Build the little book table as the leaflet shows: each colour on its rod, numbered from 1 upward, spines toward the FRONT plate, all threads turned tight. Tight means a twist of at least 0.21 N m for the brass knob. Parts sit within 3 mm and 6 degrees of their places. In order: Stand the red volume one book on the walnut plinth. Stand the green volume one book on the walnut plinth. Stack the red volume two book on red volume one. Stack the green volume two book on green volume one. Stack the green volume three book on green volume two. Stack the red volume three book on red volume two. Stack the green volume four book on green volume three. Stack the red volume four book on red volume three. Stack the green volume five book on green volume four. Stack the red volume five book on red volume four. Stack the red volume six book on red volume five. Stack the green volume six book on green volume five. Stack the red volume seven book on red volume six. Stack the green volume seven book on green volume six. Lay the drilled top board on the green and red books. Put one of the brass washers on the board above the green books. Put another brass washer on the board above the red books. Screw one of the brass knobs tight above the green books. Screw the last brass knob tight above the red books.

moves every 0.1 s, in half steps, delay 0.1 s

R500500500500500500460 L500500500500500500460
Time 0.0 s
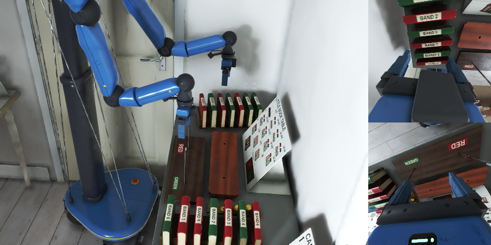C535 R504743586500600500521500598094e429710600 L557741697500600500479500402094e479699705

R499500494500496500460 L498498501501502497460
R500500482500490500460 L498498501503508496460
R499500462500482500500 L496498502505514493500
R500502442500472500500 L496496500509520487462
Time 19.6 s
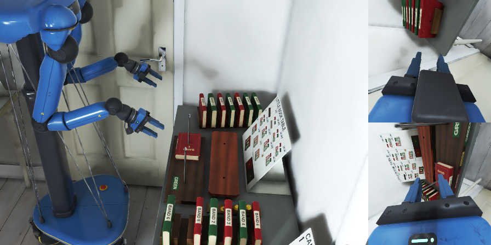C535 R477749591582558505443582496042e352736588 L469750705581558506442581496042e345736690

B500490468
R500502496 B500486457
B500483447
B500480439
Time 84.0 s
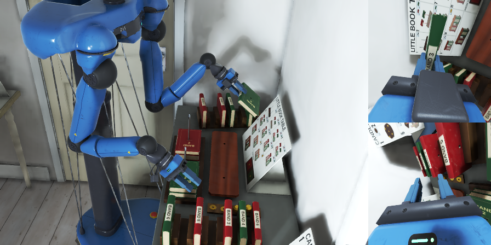C535 R515749507577558472446582520042e399736555 L573729637577561481440579513022e466743642

L510474390496514475500
L513476393496514475500
L515478401496512478500
L513482424496510484500
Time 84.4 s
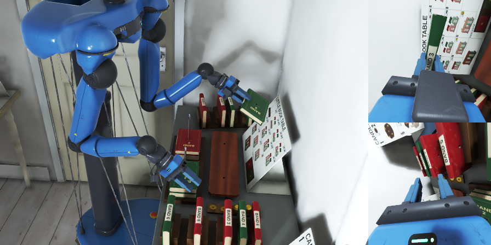C535 R515749507577558472446582520042e399736555 L576723611584545471458589516022e462742643

L509488451499508489500
L504494478499504494500
L501496493
hold
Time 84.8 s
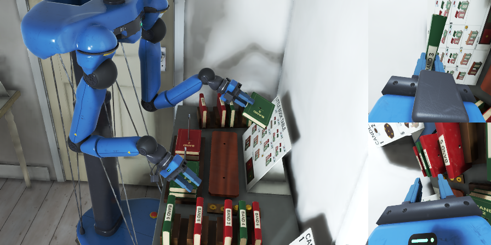C535 R515749507577558472446582520042e399736555 L577722607585542469461591517022e463743643

hold
L500498500499500498500
hold
B499499501
B497495503
B493490505
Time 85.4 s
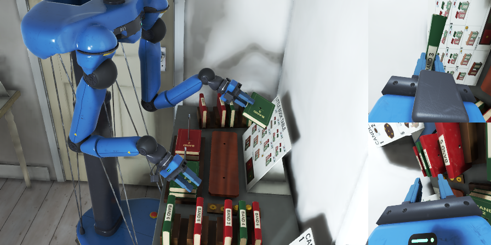C535 R515750507577558472446582520042e399736554 L577723607585542469461591516022e462743643

B489485508
B485480511
B482475514
L495496498 B480471516
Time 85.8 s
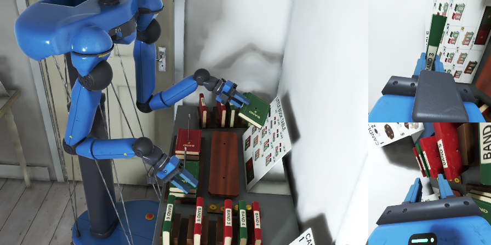C535 R509750503578558475445582518042e391736547 L567722606586542472461591515022e452743638

B478467518
B476464520
B474462521
B472461522
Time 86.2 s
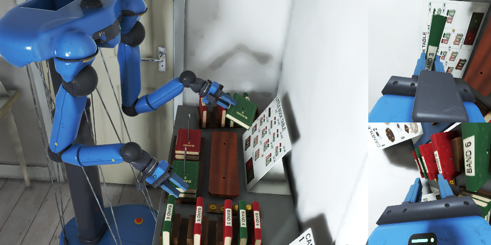C535 R501750498579558479444582515042e379736534 L553723603588542477460591513022e434743628

B471459523
B472458523
B472459523
B472460522
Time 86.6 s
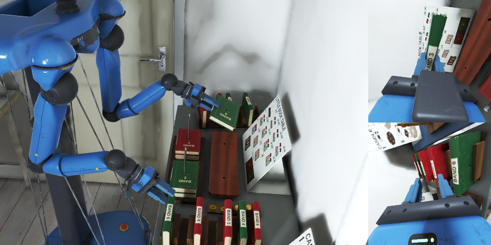C535 R489749490580558485443582511042e366736517 L534722599589542483459591510022e414743615

B473462521
B475464520
B477467519
B480470517
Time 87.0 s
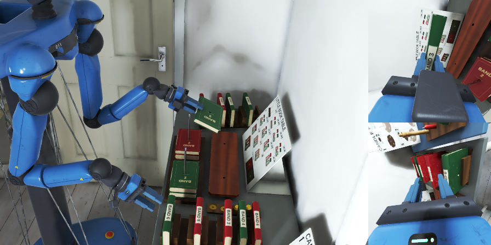C535 R479749482581558490443582508042e355736501 L517722593590542489459591508022e397743602

B482474514
B485478512
B488484510
B492489507
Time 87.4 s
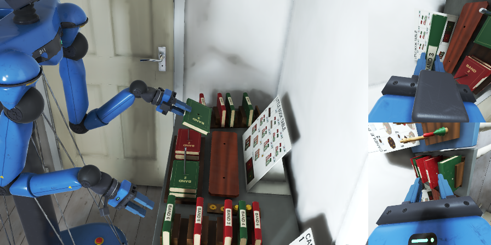C535 R473750476581558494443582505042e349736491 L506722588590542493458591506022e387743594

B496494503
hold
hold
hold
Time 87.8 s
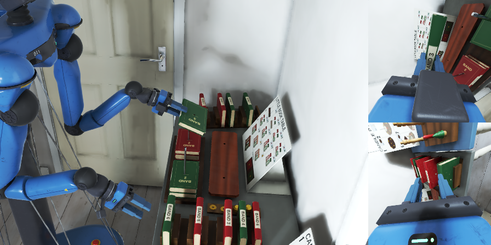C535 R473750475581558494442582505042e348736490 L505723588590542493458591505022e386743592

hold
hold
L492496484500500496500
L488500468498500492500
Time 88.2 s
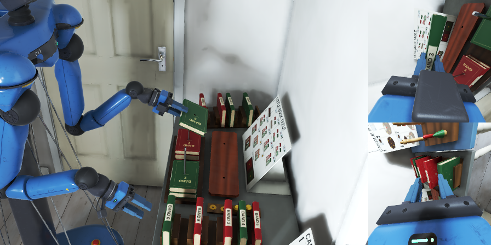C535 R473749475581558494442582505042e348736490 L505722588591542493458591505022e385742592

L486508449499500485500
L480520434497500477500
L478534433496500470500
L479544441496500469500
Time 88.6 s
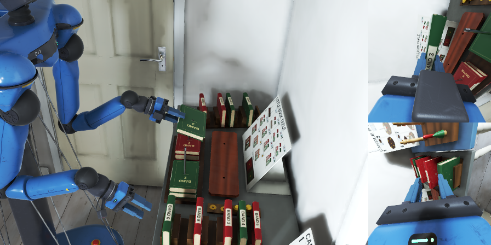C535 R473750475581558494442582505042e348736490 L501727574596526494474596503022e372741597

L483544453496502470500
L488538466497502477500
L491534473497500481500
L493530477498500483500
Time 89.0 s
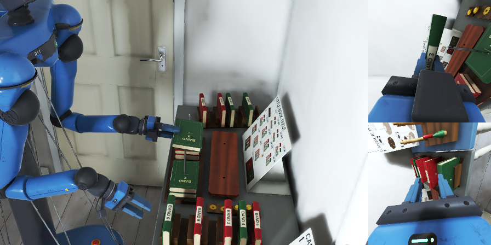C535 R473749475581558494442582505042e348736490 L498736567599510493490600501022e367739603

L494526479499502485500
L495518485498502487500
L497506495
hold
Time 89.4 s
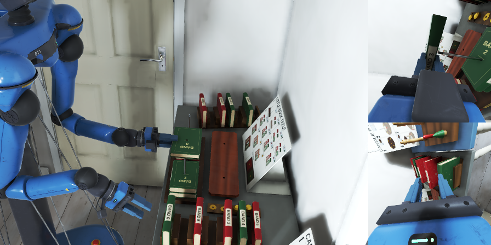C535 R473749475581558494442582505042e348736490 L497741562600500492500600500022e368739605

hold
hold
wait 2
L498494501
hold
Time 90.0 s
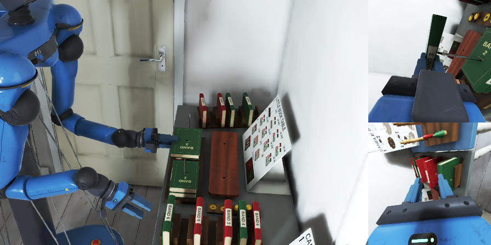C535 R473750475581558494442582505042e348736490 L497741563600500492500600500022e368739605

L498496501
hold
hold
L496502497
L496508496
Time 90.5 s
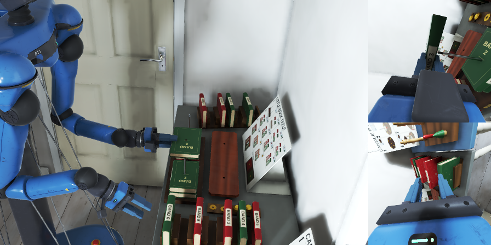C535 R473749475581558494442582505042e348736490 L497741563600500492500600500022e367739605

L496510497
L499510498
L499510498
L499510498
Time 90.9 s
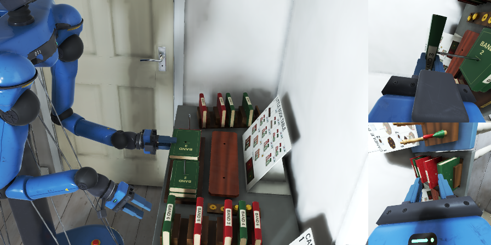C535 R473749475581558494442582505042e348736490 L496744562600500492500600500022e368739605

L500514500
L500516500
hold
hold
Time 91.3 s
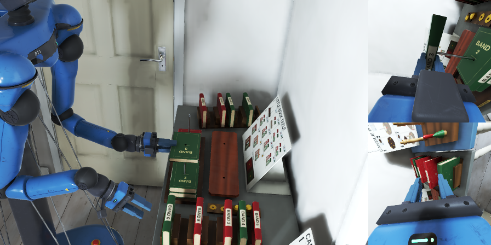C535 R473750475581558494442582505042e348736490 L496747562600500492500600500022e368739605

hold
L500518500
L500544500
L500568500
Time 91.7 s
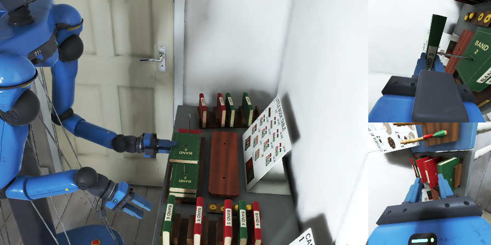C535 R473749475581558494442582505042e348736490 L496750562600500492500600500022e368739605

L500582500
L498586501
L498580501
L499556498
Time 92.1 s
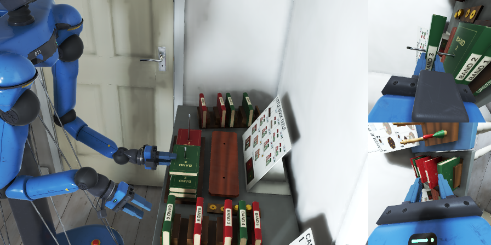C535 R473749475581558494442582505042e348736490 L496771562600499492501600500022e373740602

L499532498498500501510
L500514500498500501506
hold
hold
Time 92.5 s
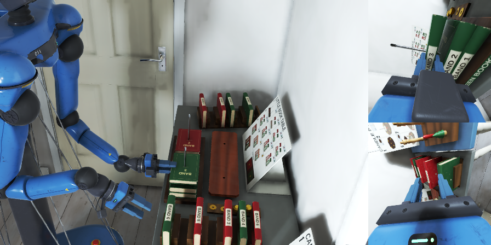C535 R473749475581558494442582505042e348736490 L496775562600500492500600499022e374741601

hold
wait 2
L497500499
L494500501
L483502502
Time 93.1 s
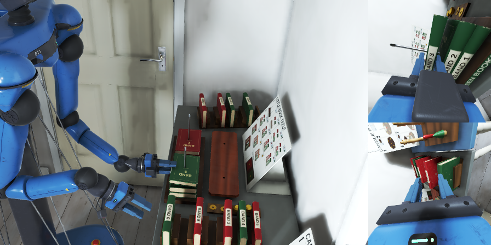C535 R473750475581558494442582505042e348736490 L496775562600500492500600499028e374741602

L474504502
L468504503
L468502503
L470496504
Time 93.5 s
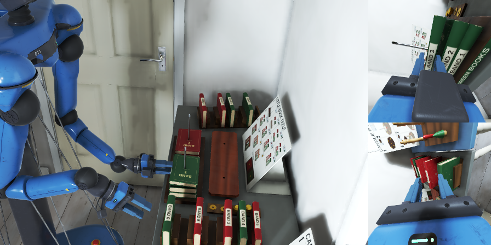C535 R473750475581558494442582505042e348736490 L490776562600500492500600500028e371739605

L477488503501500502515
L479474506502498508500
L481458512501498515500
L489452514501500520500
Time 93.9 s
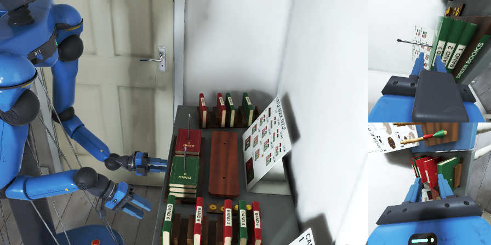C535 R473750475581558494442582505042e348736490 L485772564600505493495600500042e365737610

L502450517503500519500
L506448517502500517500
L507446519501500515500
L510442520501500515500
